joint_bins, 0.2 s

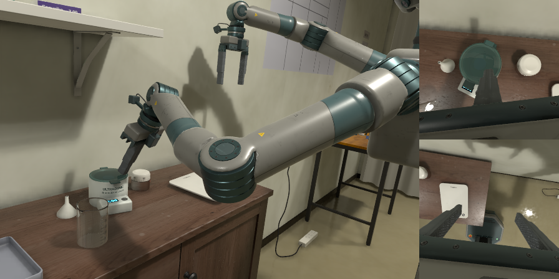R joints 113 4 -96 63 -68 97 -121, 670 32 373, 0 0 -100, 0 -100 0, 128. L joints 39 57 -28 100 49 -86 37, 675 519 103, 45 12 -88, 26 -97 0, 0. Torso joints 702. Camera -71 1059 428, 61 -76 -23, -76 -64 9

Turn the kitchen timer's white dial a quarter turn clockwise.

128 128 128 128 128 128 128 255 134 125 127 125 130 120 130 0 128
